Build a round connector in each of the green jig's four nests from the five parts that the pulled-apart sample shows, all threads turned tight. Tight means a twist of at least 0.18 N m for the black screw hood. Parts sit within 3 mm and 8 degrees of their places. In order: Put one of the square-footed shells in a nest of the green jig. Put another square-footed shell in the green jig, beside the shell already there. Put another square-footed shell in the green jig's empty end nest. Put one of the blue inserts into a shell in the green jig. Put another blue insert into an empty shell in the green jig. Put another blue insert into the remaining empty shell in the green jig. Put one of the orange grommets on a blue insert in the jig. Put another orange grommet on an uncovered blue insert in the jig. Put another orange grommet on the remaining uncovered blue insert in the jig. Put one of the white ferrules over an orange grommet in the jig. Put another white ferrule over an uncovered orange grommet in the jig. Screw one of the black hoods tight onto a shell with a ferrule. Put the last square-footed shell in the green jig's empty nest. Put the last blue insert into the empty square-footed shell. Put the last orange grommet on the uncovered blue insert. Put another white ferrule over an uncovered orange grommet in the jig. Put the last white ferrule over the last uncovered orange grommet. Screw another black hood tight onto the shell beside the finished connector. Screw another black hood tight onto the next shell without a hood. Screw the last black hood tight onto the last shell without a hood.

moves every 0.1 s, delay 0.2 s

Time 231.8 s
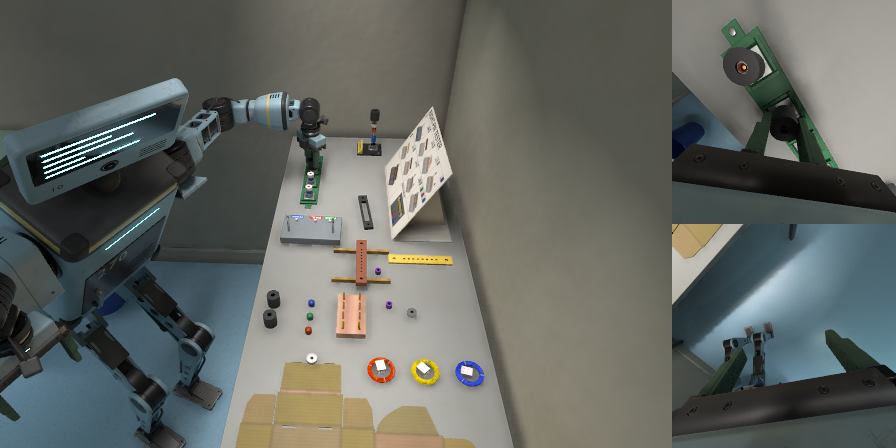C541 R374675354501600500453501412110e298630343 L477732611500600500560500420034e401677603

L501501499499556501500
L501501498500556500500e502500500
L501501498500556500500
L501501498499556500500e501500500
L501501498499556500500
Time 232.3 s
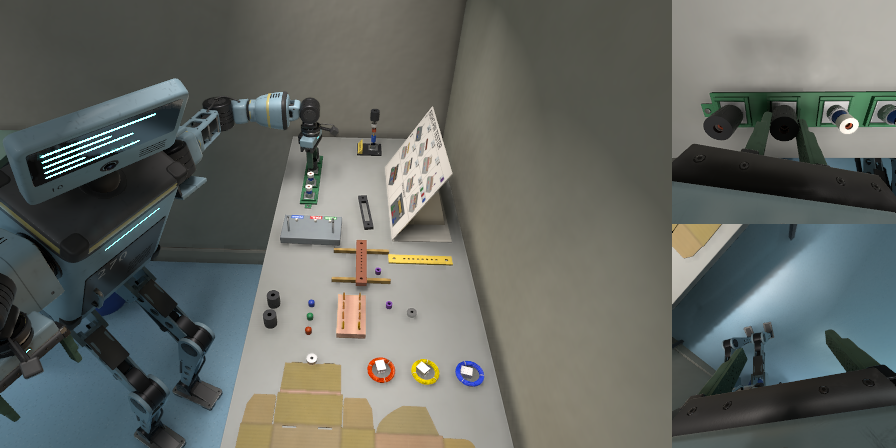C541 R374675354501600500453501412110e298631343 L477732611500600501452501412034e401677603

Re500500499 L501501498500556500500e500501500
L501501498500556500500
L501501498499556500500
L500501498499556500500e500500500
L500501497499556500500
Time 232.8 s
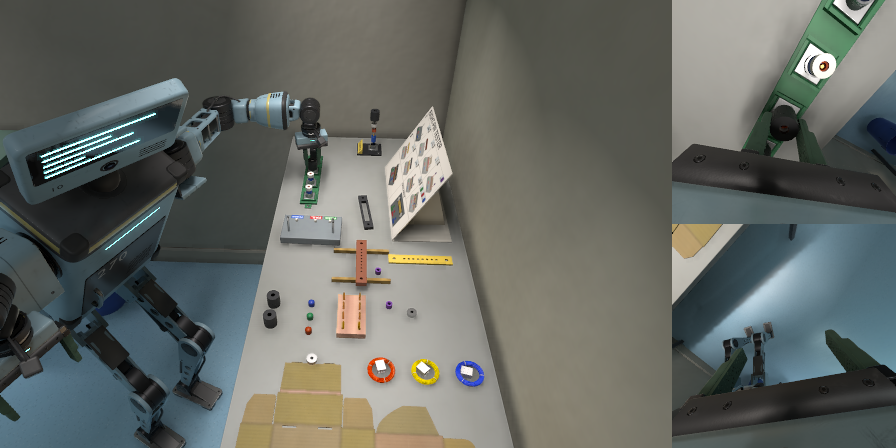C541 R374675354501600500453501412110e298631342 L477732611500600501401500487034e401676603

L500501497499555501500e500502499
L500501498499555501500
L500501498499556501500
L499501498499552500500e498501500
L499501498499533500500
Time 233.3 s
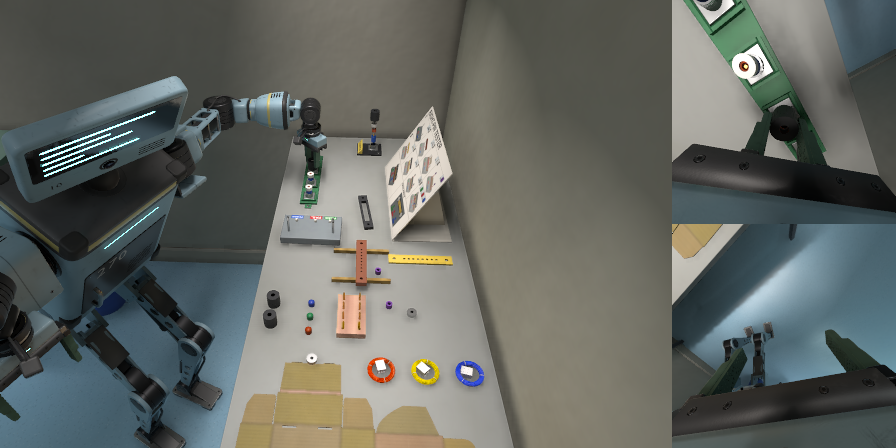C541 R374675354501600500453501412110e298630342 L478733611500600500438500578034e401676603

L499501498499513500500
hold
hold
L499501498499477501510
L499501498499454500500
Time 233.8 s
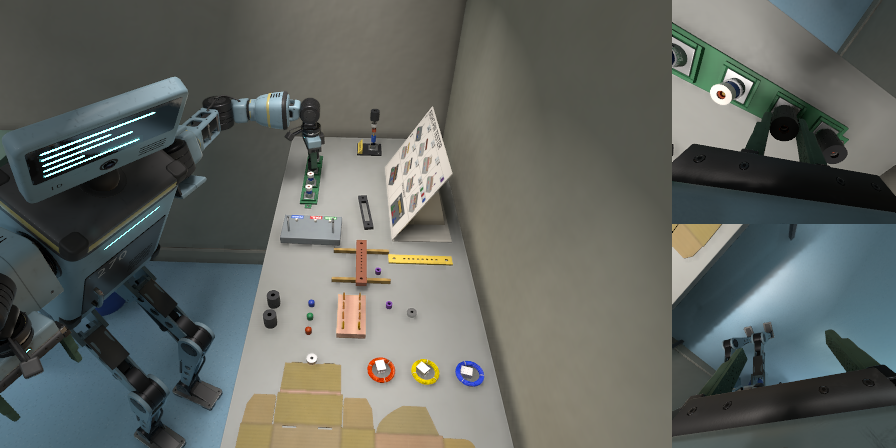C541 R374675354501600500453501412110e298630342 L478733611500600500474500597034e401676603

L500501499500444500500e500501500
L500500500500444500500
L500499500499445500500e500502500
L500499500499444500500
L500500501500444500500e501503499
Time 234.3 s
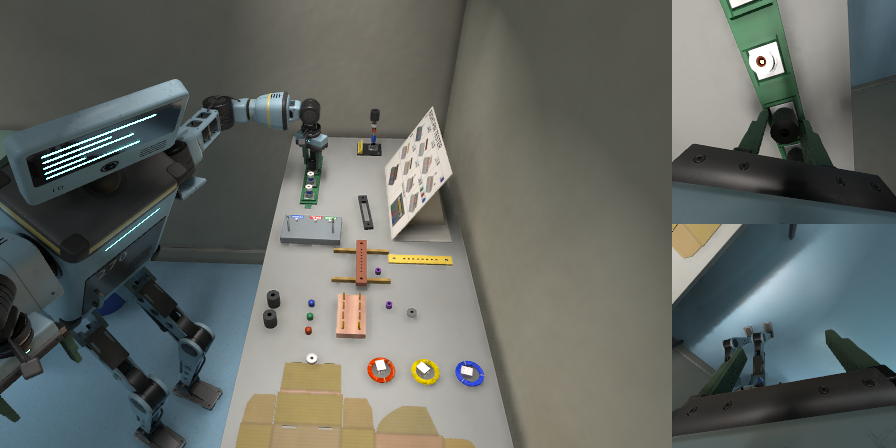C541 R374675354501600500453501412110e298631342 L477733610500600500410500544044e401676603

L500500500500445500500
L500501500500445500500
L500501500500444500500e501501500
L500499500500444500500
Re500499500 L500499500500445500500e500504500
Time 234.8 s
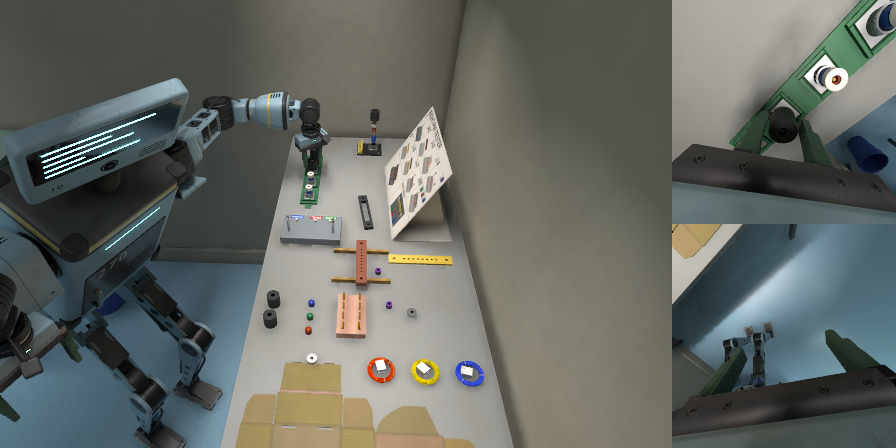C541 R374675354501600500453501412110e298631342 L478733611500600500423500437044e401676603

L500500500500445500500
L500501500500445500500
L500501500500444500500e501501500
L500499500500444500500
L500499500500445500500e499505499
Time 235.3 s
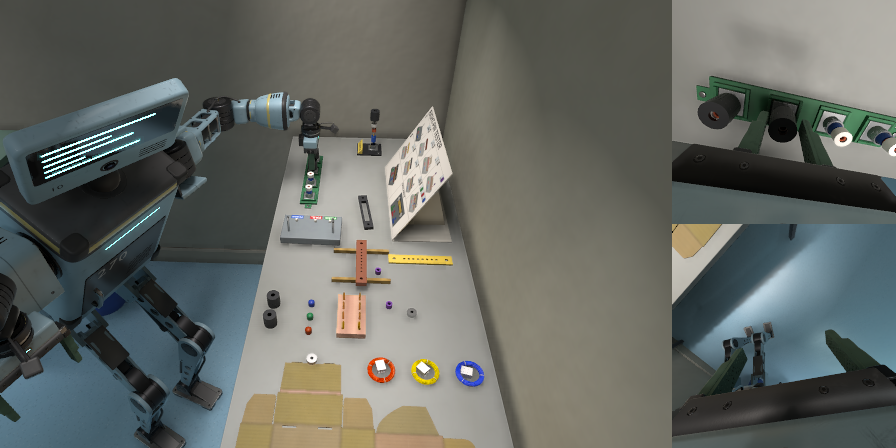C541 R374675354501600500453501412110e298631342 L477733611500600500505500400044e401677603

L500500500500445499500
L500501500500445499500
L499501500500444500500e499502500
L500499500500444500500
L500500500500445500500
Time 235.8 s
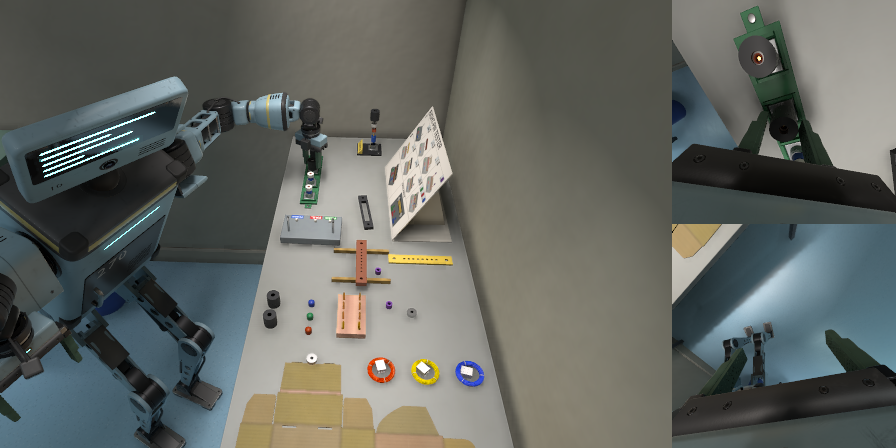C541 R374675354501600500453501412110e298631342 L477733611500600500593500463044e401678603

L500500500500445500500e501501500
Re500499501 L501500500500448499500
L500499500500466499500e501502500
L500500500500491500488
L500501500500521500500
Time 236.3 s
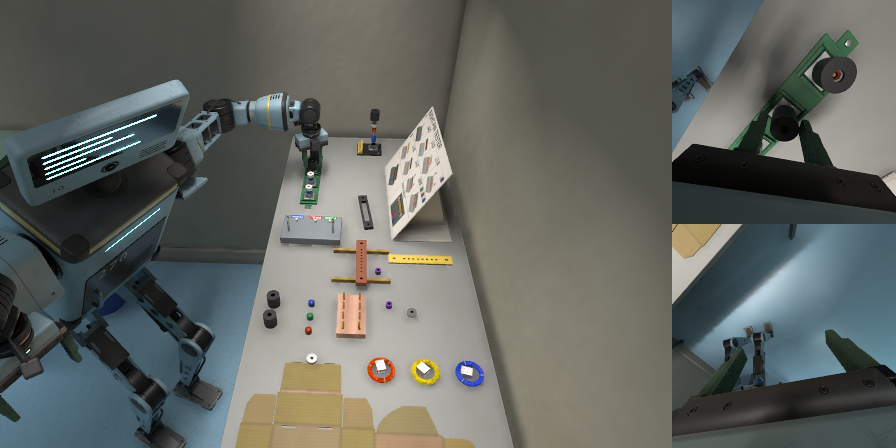C541 R374675354501600500453501412110e298631343 L478733611500600501588500547044e401678603

L500500500500544500500e501501500
L500500500500554500497
L500500500500555500500
L500500499500555501500e501498500
L500500499500556501500
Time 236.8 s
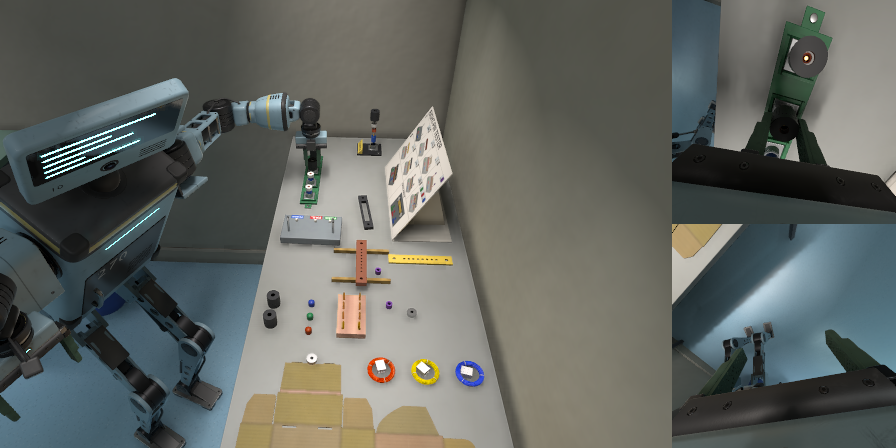C541 R374675354501600500453501412110e298630343 L477733611500600500598500480033e401678603

L500500499500556500500e500500500
L500500499500556500500
L501500499499556500500e502499500
L501500499499556500500
L501500499500555500500e501499500
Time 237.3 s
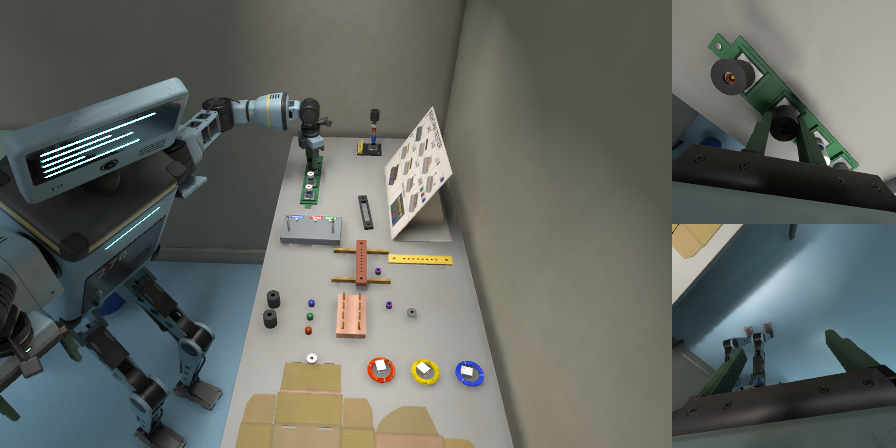C541 R374675354501600500453501412110e298630343 L477733611500600500532500405033e401677603

L501500498500555500500
L501500498500556500500e502500500
L501500498500556500500
L501500498499556500500e501500500
L501501498499556500500
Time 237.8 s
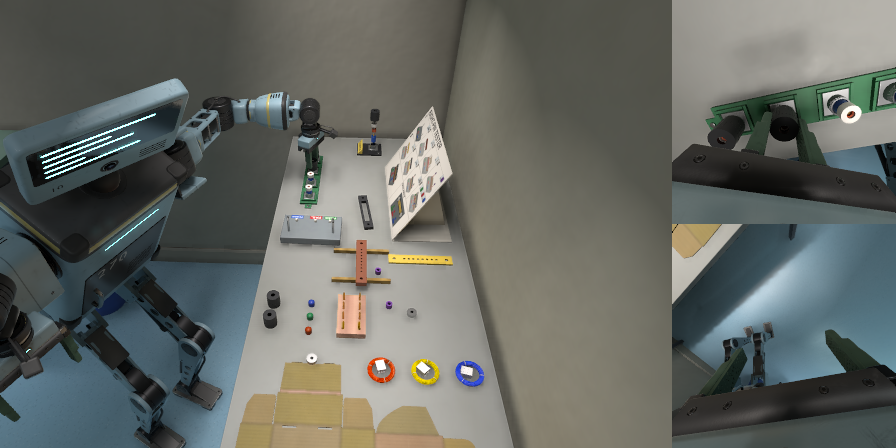C541 R374675354501600500453501412110e298631343 L477733611500600501443500418033e401677603

Re500500499 L500501498499556500500e500501500
L500500498500556500500
L500501498500556500500
L500501497499556501500e501501499
L500501498499556501500
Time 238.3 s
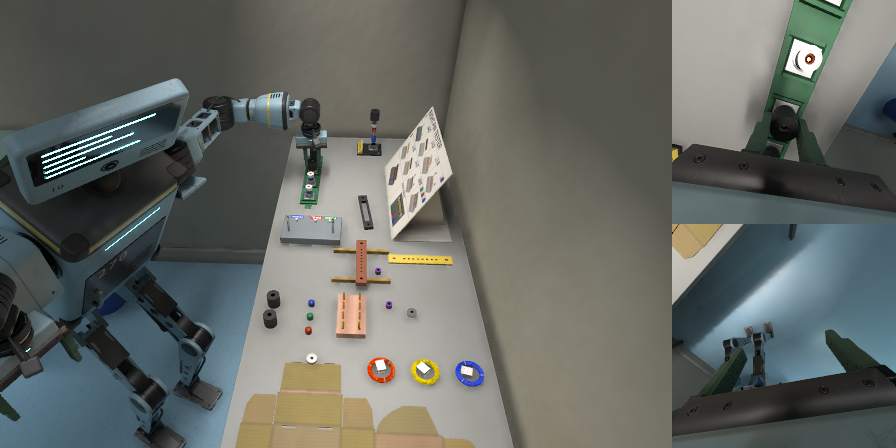C541 R374675354501600500453501412110e298631343 L477733611500600501400500507033e401676603

L500501498499556500500
L499501498499555500500e498501500
L499501498499552501500
L499501498499533501500
L499501498499513500500
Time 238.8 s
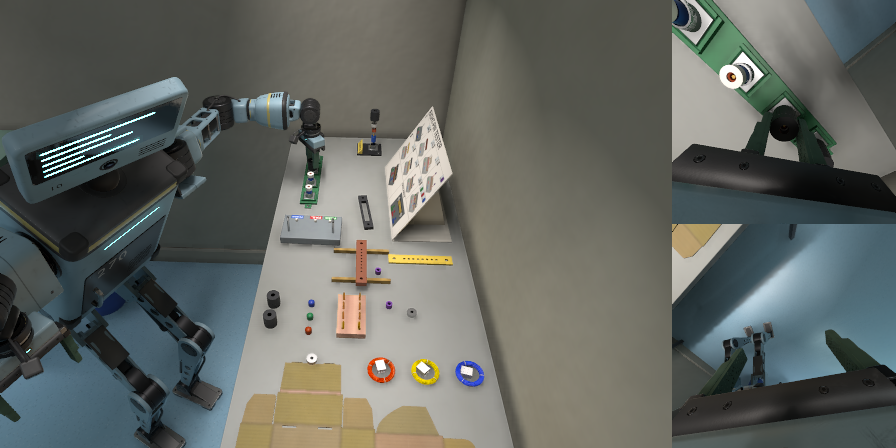C541 R374675354501600500453501412110e298630342 L478733611500600501455500589033e401676603

hold
hold
L499501498499477500510
L499501498499454500500e500502500
L500500499500444500500
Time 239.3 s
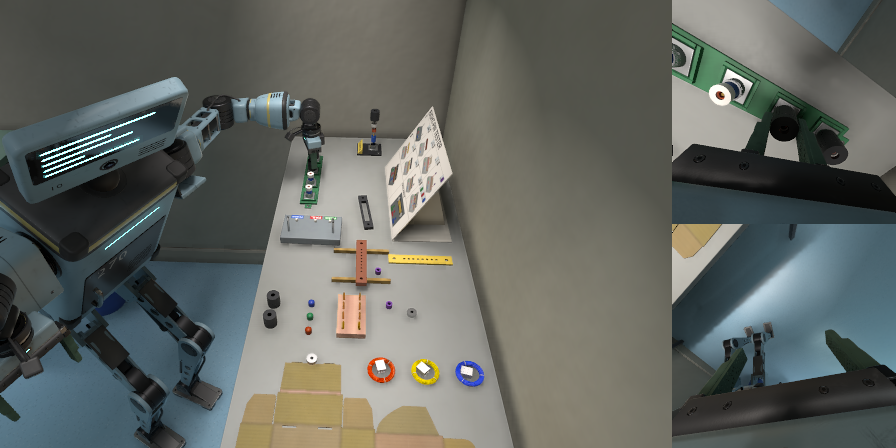C541 R374675354501600500453501412110e298630342 L478733611500600500471500596033e401675603

L500499500500444500500e501502500
L500500500499445500500
L500500500499444500500e500504499
L500500501500444500500
L500500500500444500500
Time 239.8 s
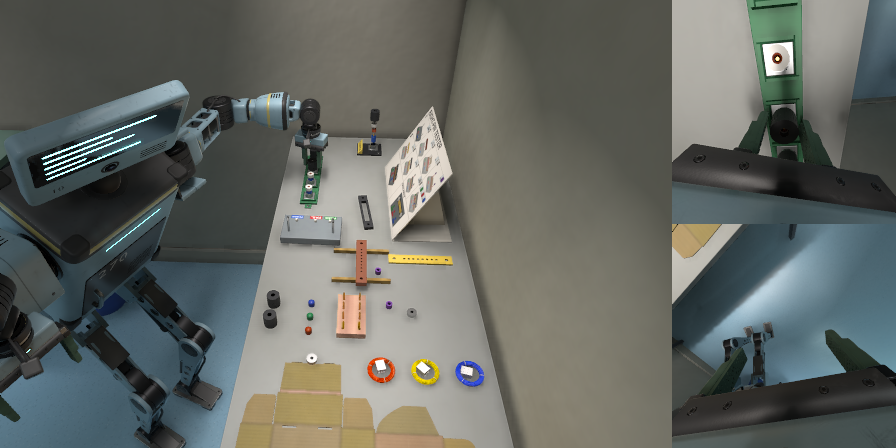C541 R374675354501600500453501412110e298631343 L477733611500600500401500515043e401676603

L500501500500445500500e501500500
L500500500500445500500
L500500500500444500500e501502500
L500499500500445500500
L500500500500445500500e499504499
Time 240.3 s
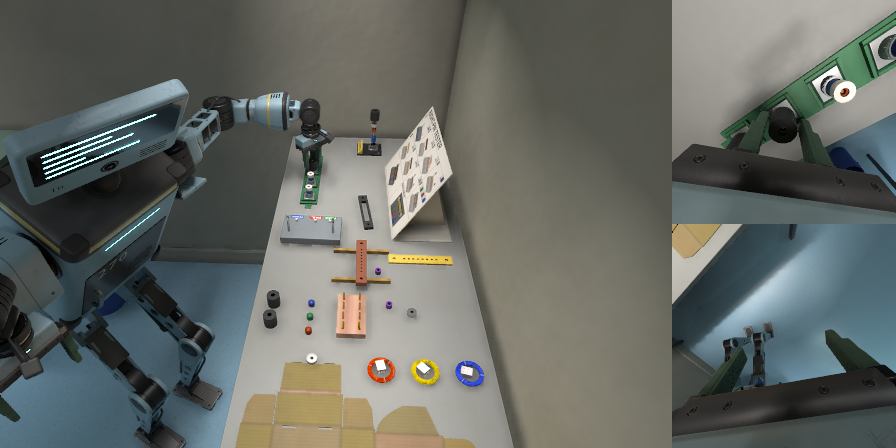C541 R374675354501600500453501412110e298631342 L477733611500600500430500429043e401676603

L500500500500444500500
L500500500500444500500
L500501500500445500500e500501500
L500500500500445499500
L500500500500444499500e500503500
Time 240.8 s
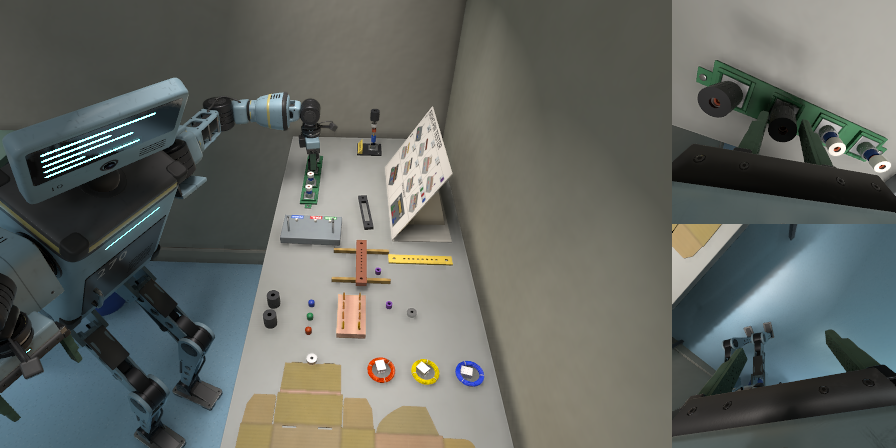C541 R374675354501600500453501412110e298631342 L477733611500600500525500403043e401677603

L500499500500444500500
L500500500499445500500e500504499
L500500500500445499500
L500500500500444500500
L499501500500444500500e501503500
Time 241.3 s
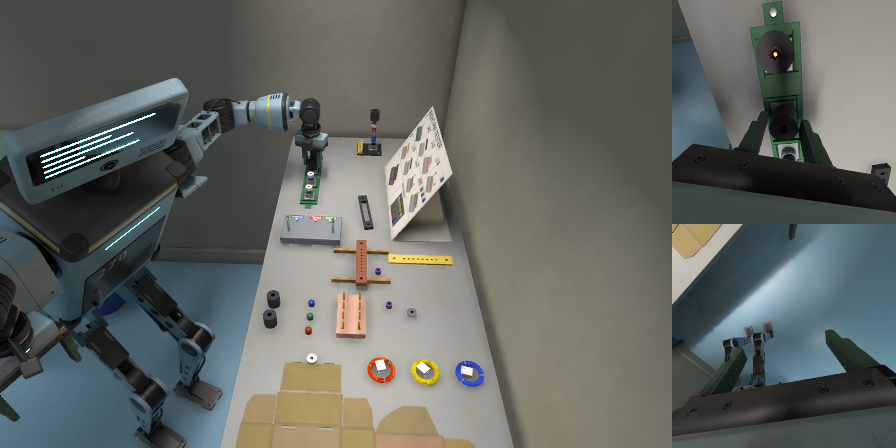C541 R374675354501600500453501412110e298630342 L478733611500600500598500483043e401678603

L501500500500448499500
L500500500500467500500
L500499500500491500488
L500500500500520500500
L500500500500544500500e500501500
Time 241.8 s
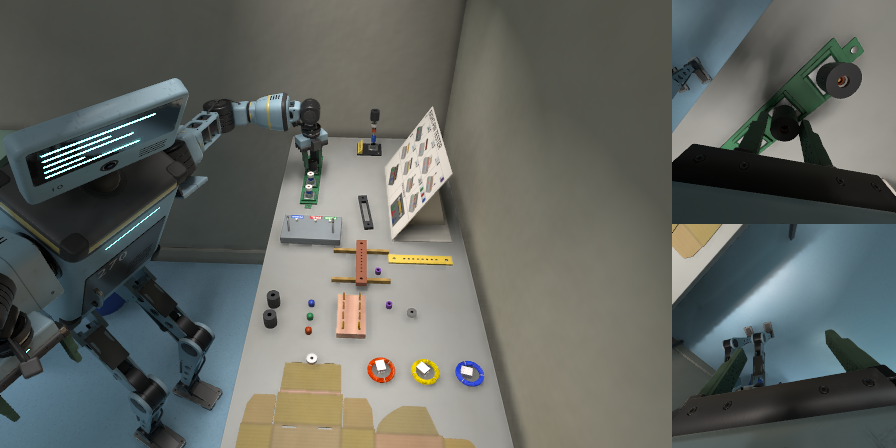C541 R374675354501600500453501412110e298631342 L478733611500600500587500550042e401679603

L500500500500554500500
L500500500500555500500
L500500500500555500500e500499500
L500501500500556500500
L500501499500556500500e501501500
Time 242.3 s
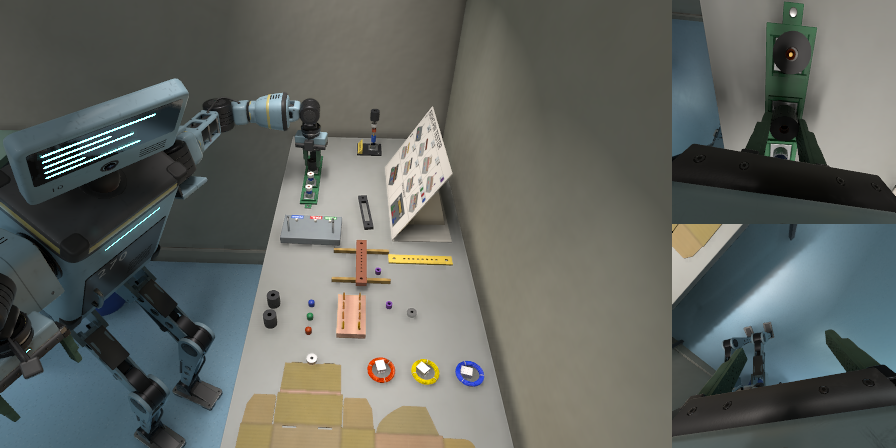C541 R374675354501600500453501412110e298631342 L477733611500600500596500470033e401678603

L500500499500556501500
L501501499500556500500
L501501499500556500497e501498500
L501501499500557500505
L502501498500558500500e501499500
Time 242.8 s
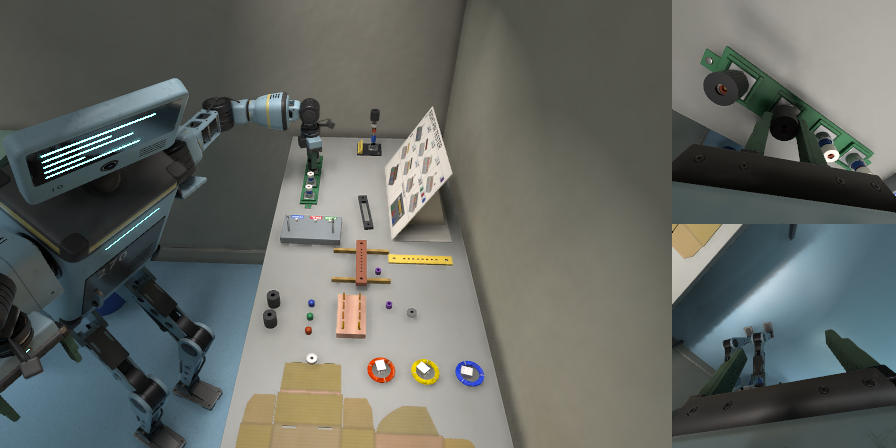C541 R374675354501600500453501412110e298631342 L477733611500600500514500401034e401677603

L502501498500559500500
L501501498500560500500e502500500
L501501497500559500507
L500502498500560501500e501502499
L499502498500559501500
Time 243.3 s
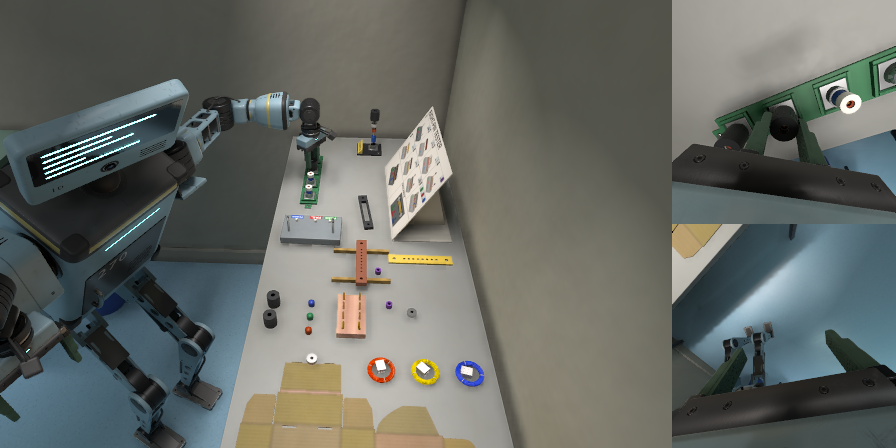C541 R374675354501600500453501412110e298631343 L478733611501600500430500429034e401677603

L499502499500558501500
L499502499500558500500e499500500
L500502499500558500500
L500502499500559500500
L500502500500558500500e499501500
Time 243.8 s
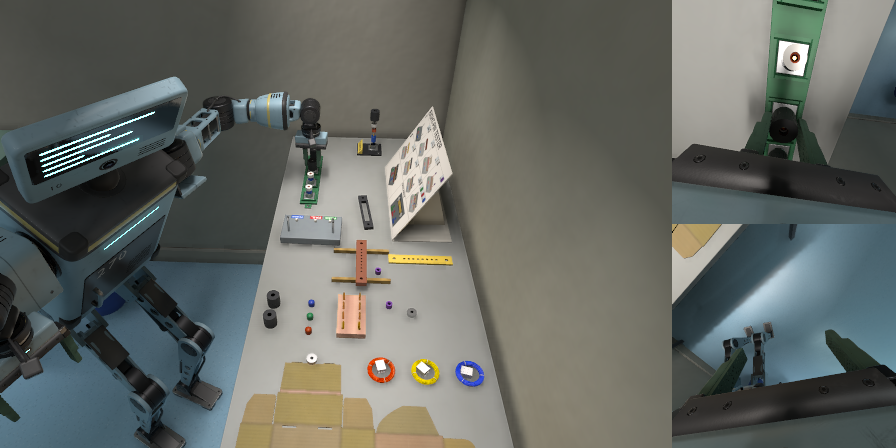C541 R374675354501600500453501412110e298630342 L477733611500600500406500535034e401676603

L501502500500558500500
L501502500500555500500
L502502500500536500500
L502502499500517500500
hold
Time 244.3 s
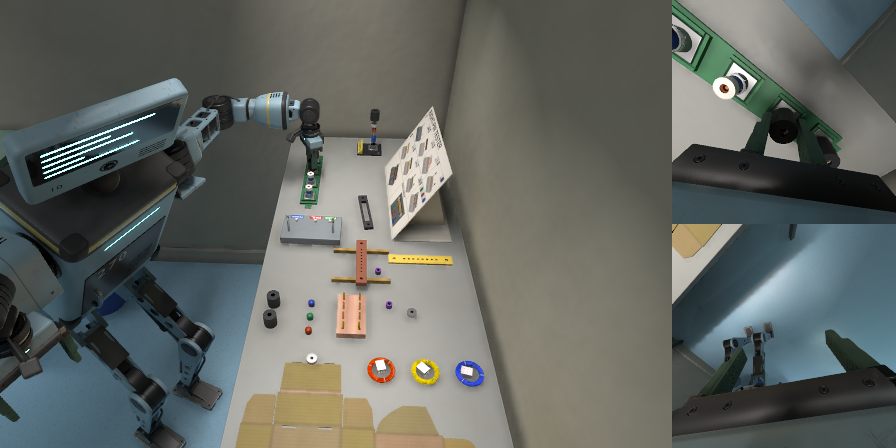C541 R374675354501600500453501412110e298631342 L477733611500600500469500595034e401675603

hold
L501501499500503500511
hold
L501501499
hold
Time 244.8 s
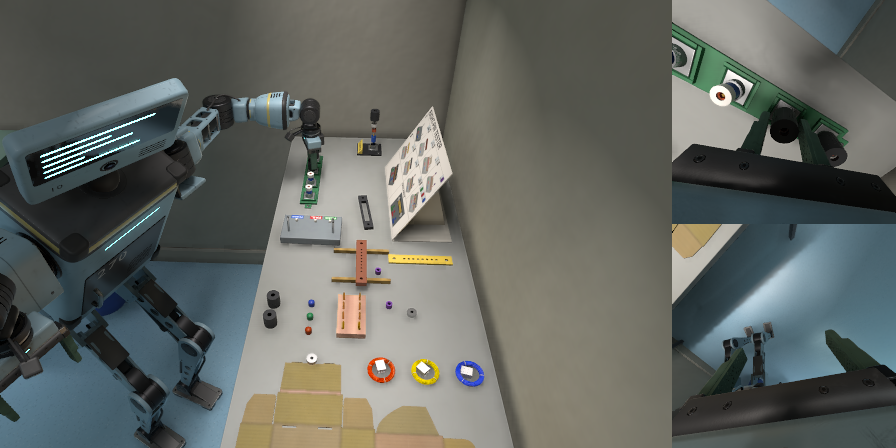C541 R374675354501600500453501412110e298631342 L477733611500600500474500596045e401675603

L500498500500499500500
L500490500500496500500
L500480499500494500500e499501500
L499474496500492500500e499502500
L499474492500491500504
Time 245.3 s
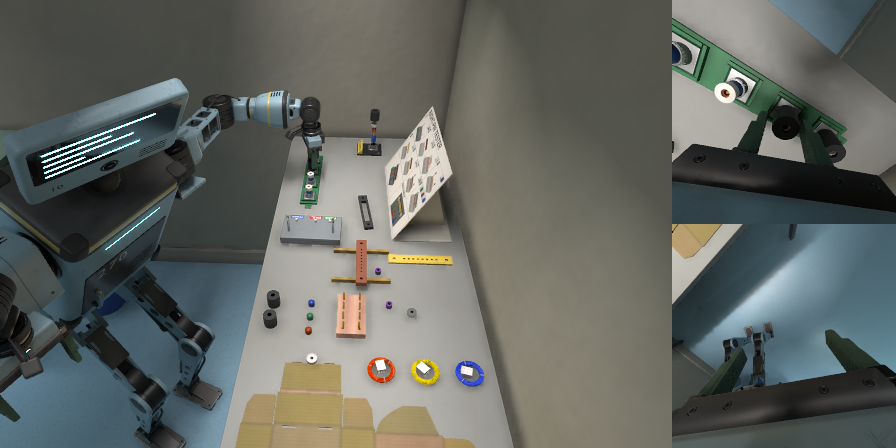C541 R374675354501600500453501412110e298631342 L478729610500600500470500595045e401675603

L499478484500490500500
L499483475500490500500
L498489466500488500500
L498493458500486500500
L498497452500485500500e506501499
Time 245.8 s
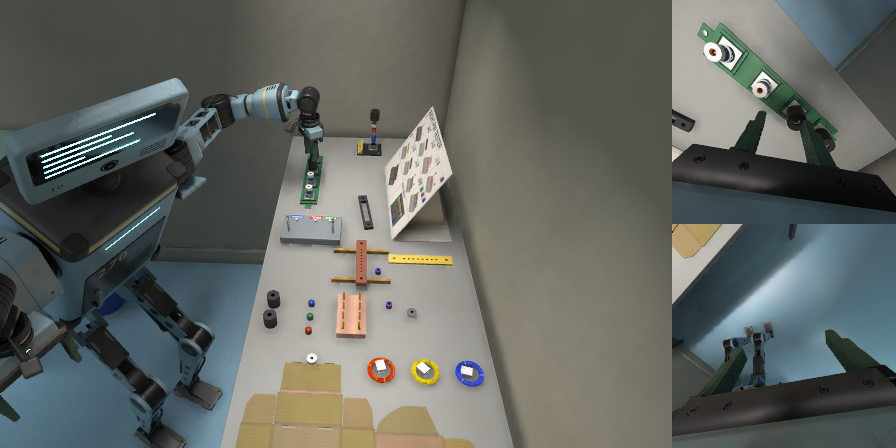C541 R374675354501600500453501412110e298631342 L477718600500600500452500588049e401674604

L498499448499484500500e510501498
L499500446499483500500e514499497
L500500446499483500500e519497496
L501501447499483501500e522497494
L502500447499483501500e526496492
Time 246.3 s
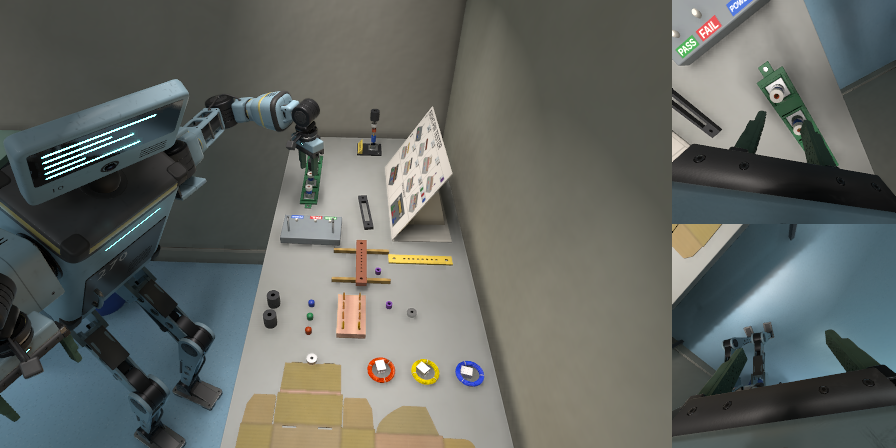C541 R374675354501600500453501412110e298631343 L476717575500600500430500572049e404674603

L502500446500483500500e529494490
L502500447500483500500e531494488
L502500447499483500500
L502500447499482500500
L502500447500482500500
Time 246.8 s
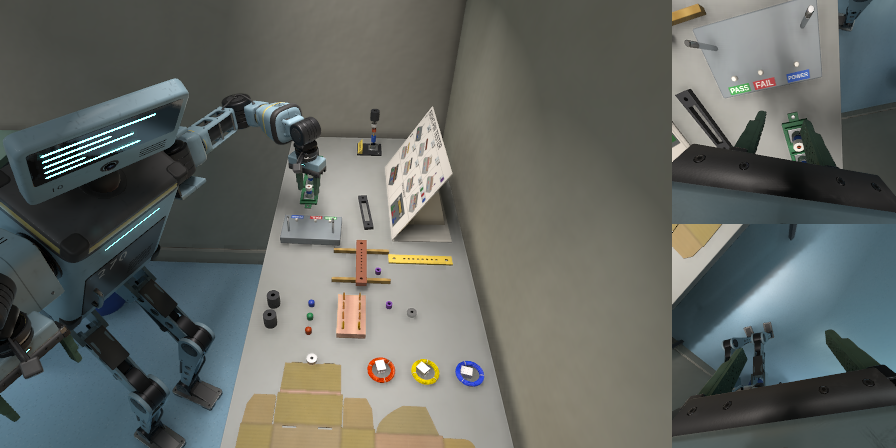C541 R374675354501600500453501412110e298631343 L477717546500600500411500546049e419672598

L501500447500483500500
L499500446499483500500
L497500447499483500500e535492471
L494500448500483500500e534491468
L493500447500483500500e533491464
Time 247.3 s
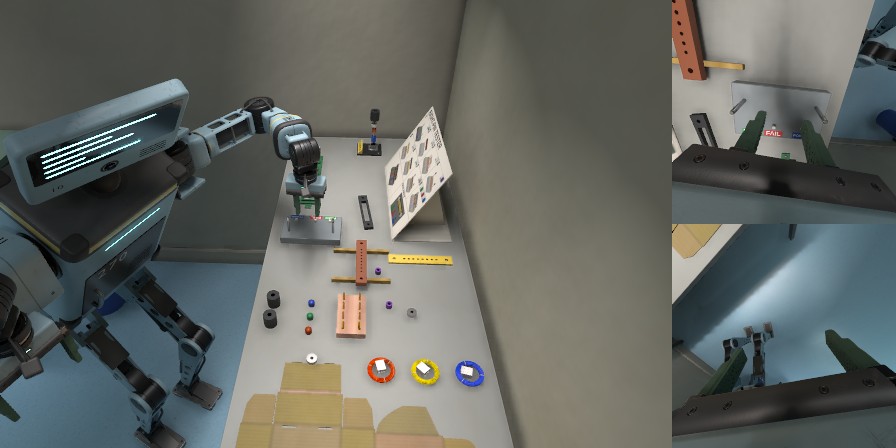C541 R374675354501600500453501412110e298630342 L477717514500600500401500513049e443668582

L490500448499483500500e530492462
L487499449499483500500
L484500450500483500500
L482501450500483500500
L481500451499483500500
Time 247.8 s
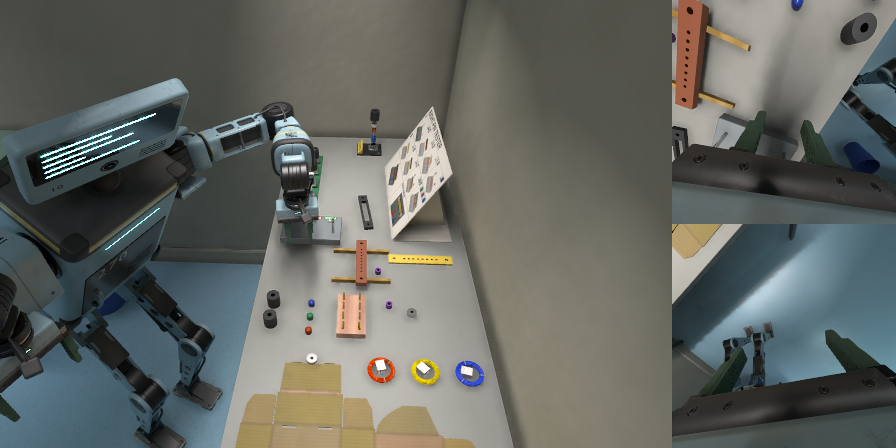C541 R374675354501600500453501412110e298631343 L471717485500600501402500481049e459664561

L480501453499483500500e516494456
L480503459499485500500e512494459
L482506465500487500500e509497464
L485511471500488500500
L488515476499490500500
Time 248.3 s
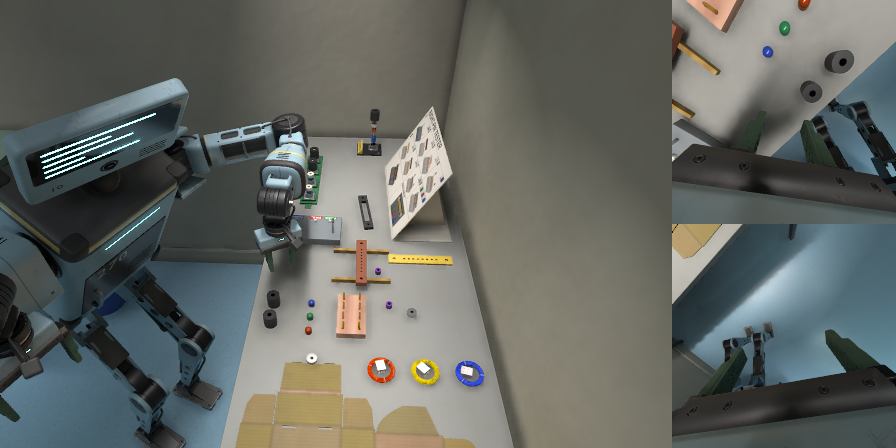C541 R374675354501600500453501412110e298631342 L462718463500600500410500456049e466662542

L491520483499491500500
L494524488500491500500
L497528494500493500500
L499529498
L500524500499499500500
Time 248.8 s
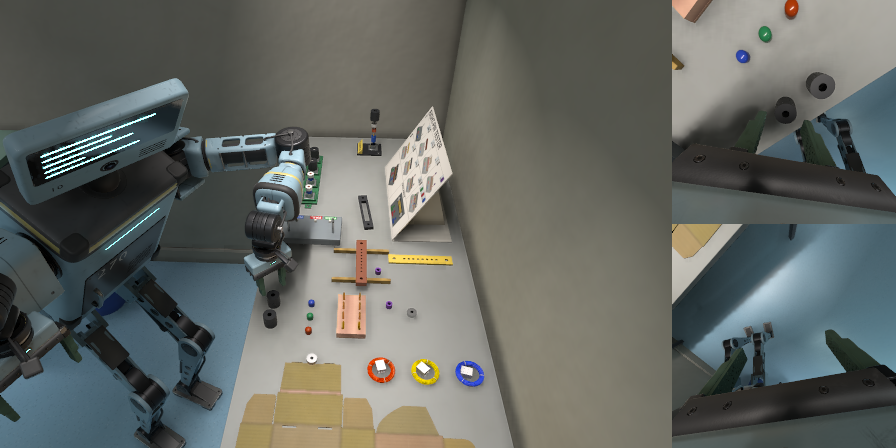C541 R374675354501600500453501412110e298631342 L456729453500600500420500440049e469666529

L500517500
L500509500
Le500498499
hold
hold
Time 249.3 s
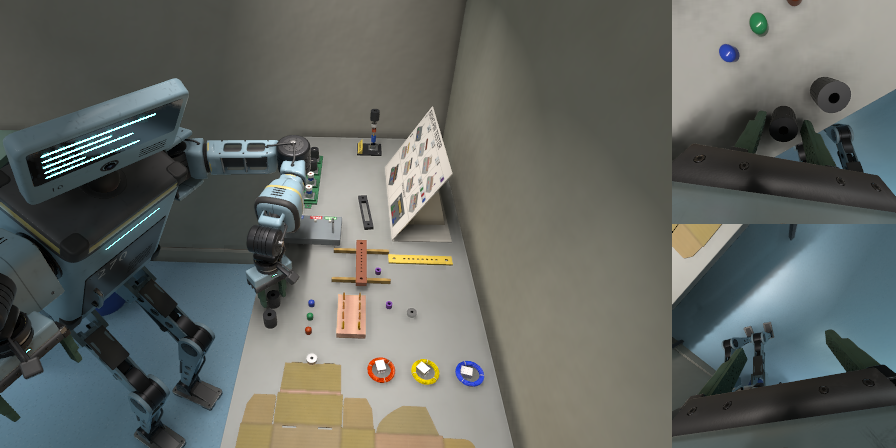C541 R374675354501600500453501412110e298631342 L456738453500600500421500439049e469672528

L500500500500500500482
hold
hold
hold
L500498500
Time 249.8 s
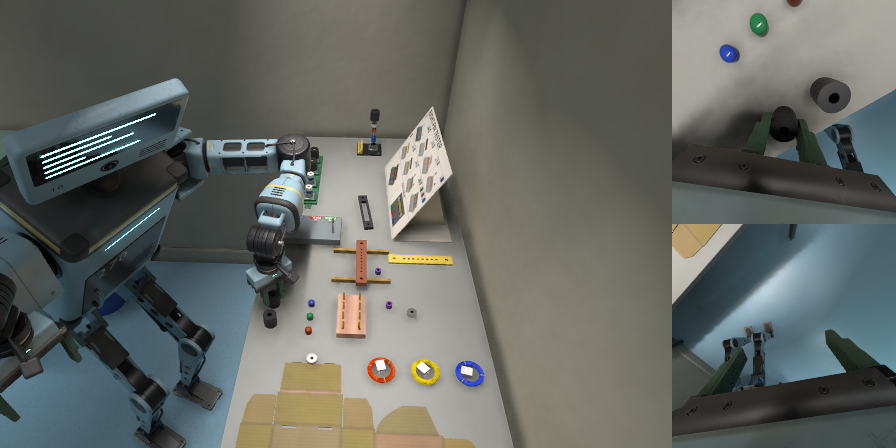C541 R374675354501600500453501412110e298631342 L456738453500600500421500439034e469671528

L500489500500500501496
L500478501500498501500
L501473504500495500500
L502472508501492500500
L504475514501490500500
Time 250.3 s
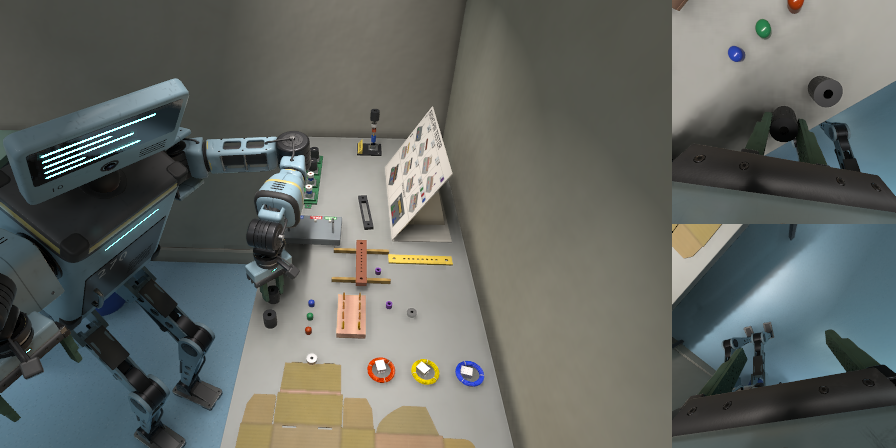C541 R374675354501600500453501412110e298631342 L456732453500600499422499437034e469669528

L507479521500489500500
L509485529500489500500e494492532
L511490534500488500500e491492536
L513494542500485500500
L515498548500483500500
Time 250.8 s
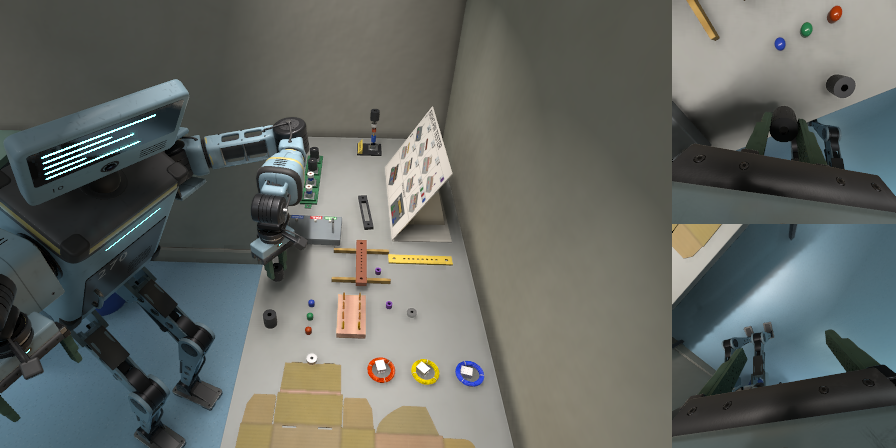C541 R374675354501600500453501412110e298631342 L460721464500600500436500423034e467663539

L514502552501482501500
L514500551501483500500
L514500551500483500500
L513500552500482500500
L512499553501482500500
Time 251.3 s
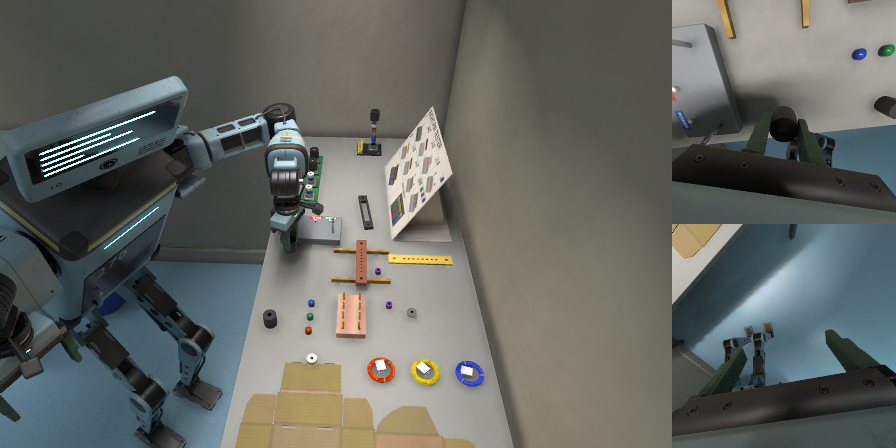C541 R374675354501600500453501412110e298630342 L467720490500600500463500407034e457664564

L511499552501482500500
L510500553500482500500
L509500553500483500500
L508500553501483500500
L507500553501482500500e465508522
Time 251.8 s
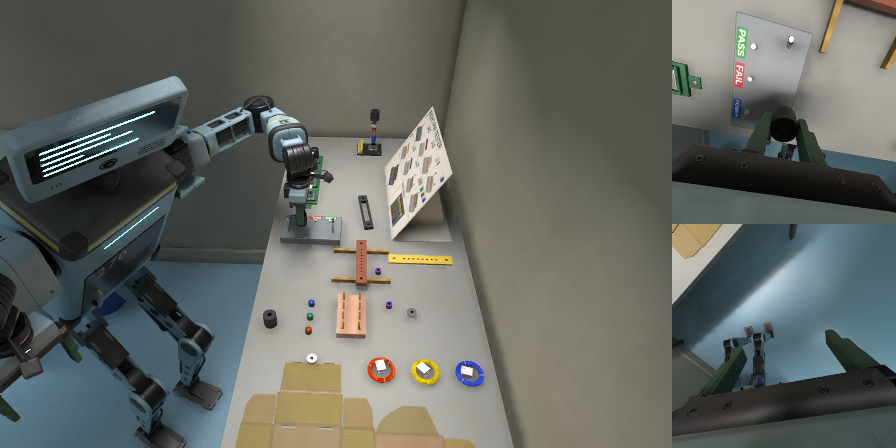C541 R374675354501600500453501412110e298630342 L473720520500600499497499400034e439668586

Re500503500 L505500553500482500500e465511520
L504499553500483499500
L503499553501483499500
L502501554501482500500
L502501553500482500500
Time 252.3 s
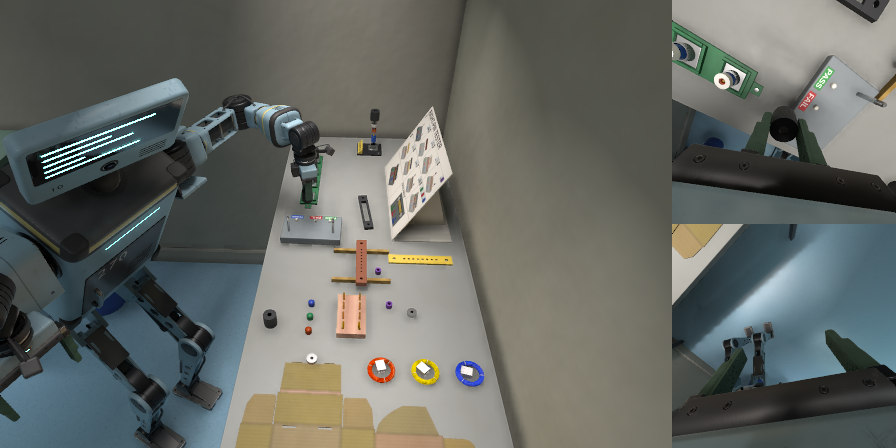C541 R374675354501600500453501412110e298631342 L476720549500600499529499404034e420672598

L501500553500482500500e476507506
L500500552501483500500e480507505
L500501549501484500500e483504504
L500501542500486500500e487501503
L500502534500489500500e493502501
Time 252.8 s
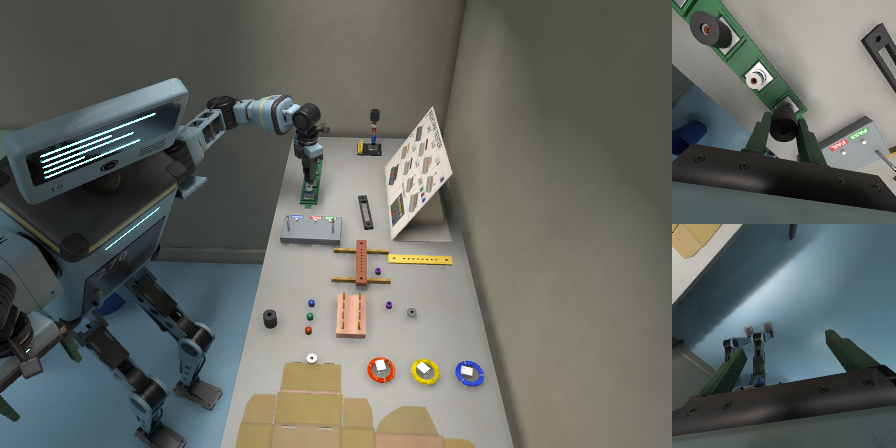C541 R374675354501600500453501412110e298631342 L477720580500600500561500421034e404675603

L500505523501492500500
L500507513501492500500
L500505506500475500500
L500501502500456500500
L500499500500447500500e499501500
